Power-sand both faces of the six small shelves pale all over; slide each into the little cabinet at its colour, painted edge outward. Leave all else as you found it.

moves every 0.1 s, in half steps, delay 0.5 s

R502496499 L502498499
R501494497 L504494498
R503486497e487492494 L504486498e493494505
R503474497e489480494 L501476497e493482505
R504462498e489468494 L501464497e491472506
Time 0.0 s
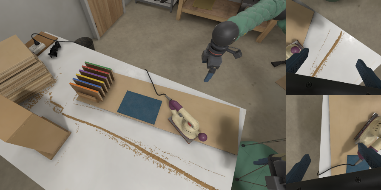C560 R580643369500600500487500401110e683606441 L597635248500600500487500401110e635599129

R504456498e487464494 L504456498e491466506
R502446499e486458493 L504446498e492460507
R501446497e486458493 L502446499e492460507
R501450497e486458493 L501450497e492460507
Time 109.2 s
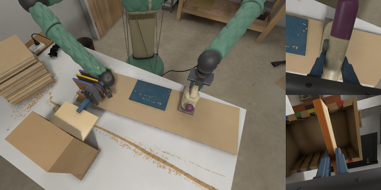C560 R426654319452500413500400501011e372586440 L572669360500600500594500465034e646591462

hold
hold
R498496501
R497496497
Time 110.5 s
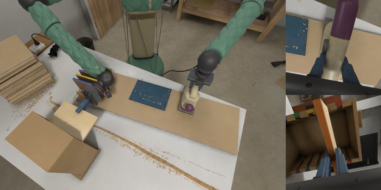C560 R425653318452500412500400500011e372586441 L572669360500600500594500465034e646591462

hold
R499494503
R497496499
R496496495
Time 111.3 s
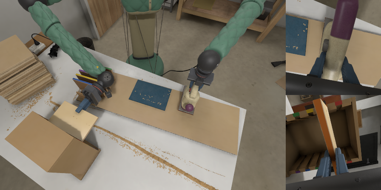C560 R426653318452500412500400500011e372586441 L572669360500600500594500465034e646591463

L500486504
hold
hold
R501496508499498503500
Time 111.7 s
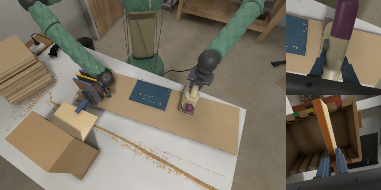C560 R426654318452500412500400500011e372586441 L572669360500600500594500465034e646591462

R505500513
R505500513
R504498509
hold
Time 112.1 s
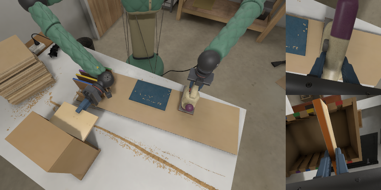C560 R426653318452500413500400500011e372586441 L572669360500600500594500465034e646591463

hold
R499496503
hold
hold
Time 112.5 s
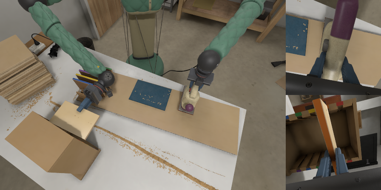C560 R426654320452500412501400500011e371586441 L572669360500600500594500465034e646591463

R497494499
R496494495
R495494493
R495496493
R493496494
R493494492
R493494492
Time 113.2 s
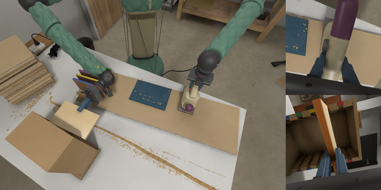C560 R426654319452500412501400500011e372586441 L572669360500600500594500465034e646591463

R500494504
hold
hold
hold
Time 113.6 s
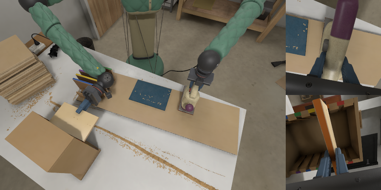C560 R425655317452500412501400500011e372586441 L572669360500600500594500465034e646591463

hold
L500486504
hold
R498496501
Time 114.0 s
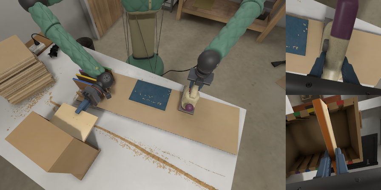C560 R425654317452500412501400500011e372586441 L572669360500600500594500465034e646591463

R496496495499500498500
R496496495
R500494504
hold
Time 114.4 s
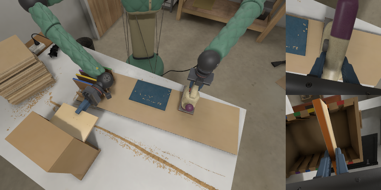C560 R425654317452500412501400500011e372586441 L572669360500600500594500465034e646591463

hold
hold
L500486504
hold
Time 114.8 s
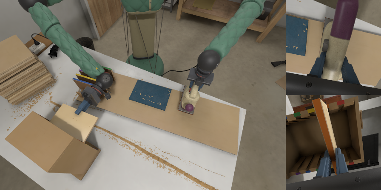C560 R425654317453500412500400500011e371587441 L572669360500600500594500465034e646591463

hold
R503494507
R507494512498502501500
R510494515
R510494515
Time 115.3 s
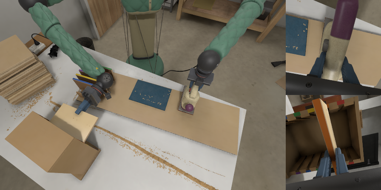C560 R425654317452500412500400500011e372587441 L572669360500600500594500465034e647591463

hold
R502494506
hold
hold
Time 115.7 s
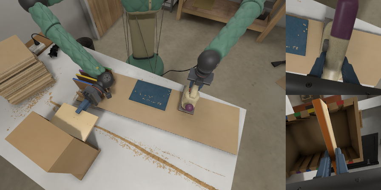C560 R426654318452500412500400500011e372587441 L572669360500600500594500465034e647591463

hold
R498494501
R497494497
R494494496
R493496494
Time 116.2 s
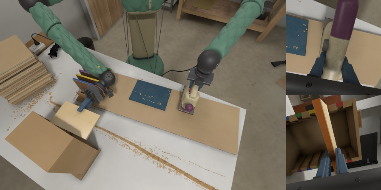C560 R427654320452500413500400500011e372586441 L572669360500600500594500465034e647591463

R493494492
R493494492
R495494493
R495496493
R500494504
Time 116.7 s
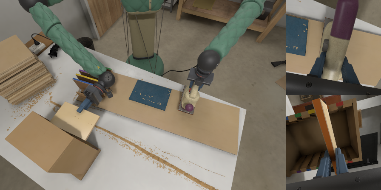C560 R426654318452500412500400500011e372586440 L572669360500600500594500465034e647591463

hold
R502496504 L499488503
hold
hold
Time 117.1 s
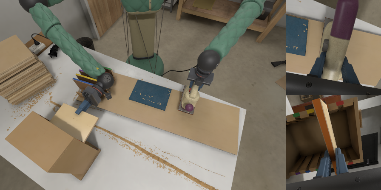C560 R425654316452500412500400500011e372587440 L572669360500600500594500465034e647591463

hold
hold
R499494509
R502494514
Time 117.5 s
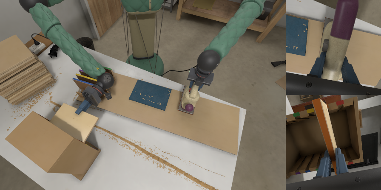C560 R425654316452500413500400500011e372587440 L572669360500600500594500465034e647591463

R503496518
R503496518
R501494513
R499494509
hold
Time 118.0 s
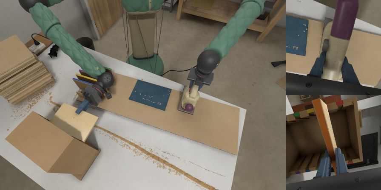C560 R426654318452500412500400500011e372587441 L572669360500600500594500465034e647591463

hold
hold
R498496501
R497494497
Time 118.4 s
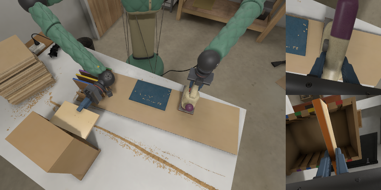C560 R426654320452500413500400500011e371586441 L572669360500600500594500465034e647591463

R495494493
R495494493
R493496494
R493494494
R493494492
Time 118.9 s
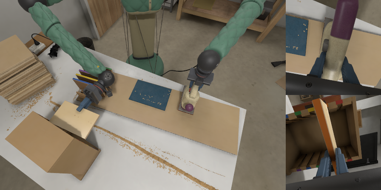C560 R426654320452500413500400500011e371587441 L572669360500600500594500465034e647591463

R495494493
R496496495
hold
R500496504 L499488503
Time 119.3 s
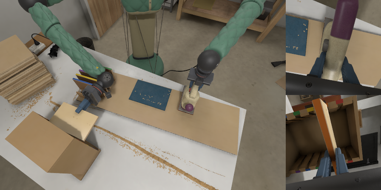C560 R425654318452500413500400500011e371587441 L572669360500600500594500465034e647591463

hold
hold
hold
hold
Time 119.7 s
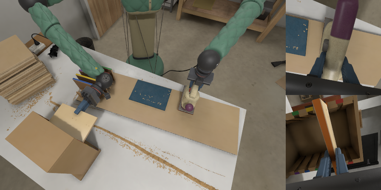C560 R424654317452500412500400500011e371587441 L572669360500600500594500465034e647591463

hold
R504494505
R508494510499500503500
R512494514
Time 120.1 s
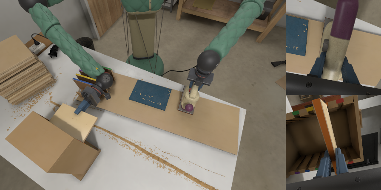C560 R424654317452500412500400500011e371587441 L572669360500600500594500465034e646591463

R515494516
R511494511
R507496508
hold
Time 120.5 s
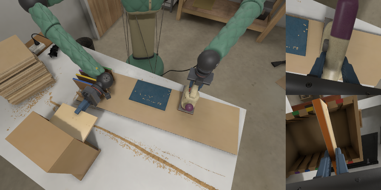C560 R425654317452500413500400500011e371587441 L572669360500600500594500465034e647591463

hold
hold
R498494501
R497494497
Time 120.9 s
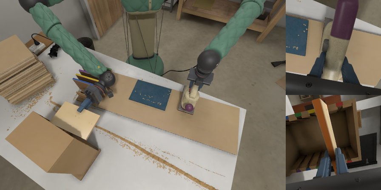C560 R427654319451499413501400500011e372587440 L572669360500600500594500465034e647591463

R496494495
R493496494
R493494492
R493494492
R495494493
R495496493
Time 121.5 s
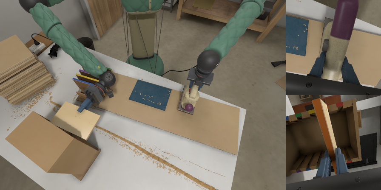C560 R427654319452499413501400500011e372587440 L572669360500600500594500465034e647591463

R496494495
R500494504
L499488503
hold
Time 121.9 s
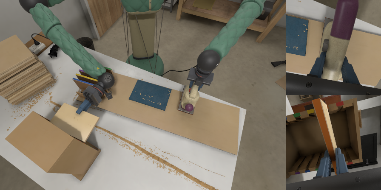C560 R426654316451499413501400500011e372587440 L572669360500600500594500465034e647591463

R499496503
hold
hold
R499494509
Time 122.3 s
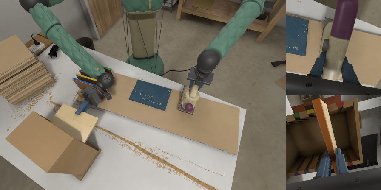C560 R426654316452500412501400500011e373587440 L572669360500600500594500465034e646591463

R499496513
R499496520
R498496522499500498500
R497494519
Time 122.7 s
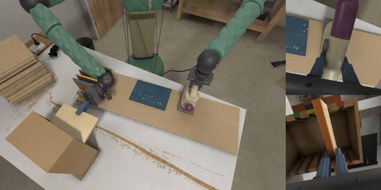C560 R426654316452499413501400500011e373587440 L572669361500600500594500465034e647591463

R496494512
hold
R500496504
hold
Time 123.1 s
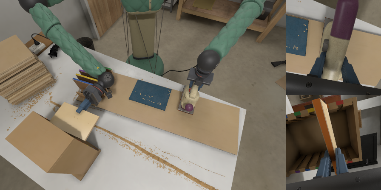C560 R426654319452500412500400500011e371587441 L572669360500600500594500465034e647591463

hold
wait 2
R497494499
R496494495
R495496493
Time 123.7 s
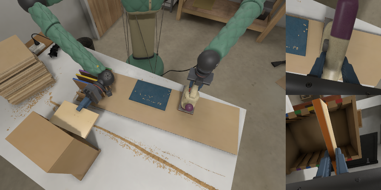C560 R426654321452500413500400500011e370587442 L572669360500600500594500465034e647591463

R495496493
R493494494
R493494494
R493494492
R495496493
R497496497
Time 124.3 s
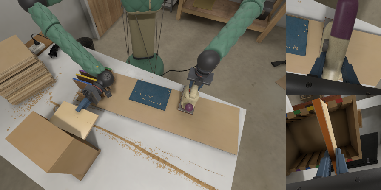C560 R425654319452500413500400500011e370587441 L572669360500600500594500465034e647591463

R500494504
R500494504
hold
hold
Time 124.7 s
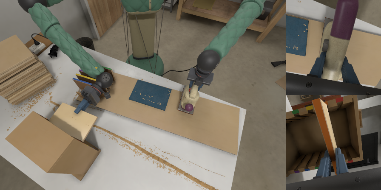C560 R423654317452500413500400500011e370588441 L572669361500600500594500465034e647591463

hold
hold
R502496506
R507496508
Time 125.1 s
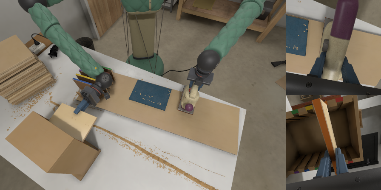C560 R424654317452500413500400500011e370588441 L572669360500600500594500465034e647591463

R513496512
R517494515
R514494514498498501500
R510494509
R505496507
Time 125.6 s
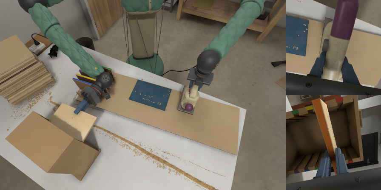C560 R424654317452500413500400500011e371588441 L572669361500600500594500465034e647591463

hold
R499496503
hold
hold
